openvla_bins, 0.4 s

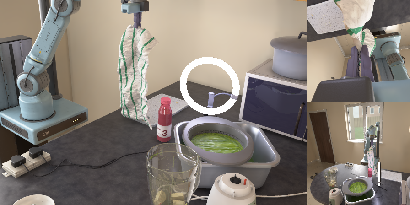R -65 -313 1267, -4 91 41, -60 31 -74, 3. Camera 716, 3 -91 -41

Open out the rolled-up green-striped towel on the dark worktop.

135 116 132 128 128 128 0
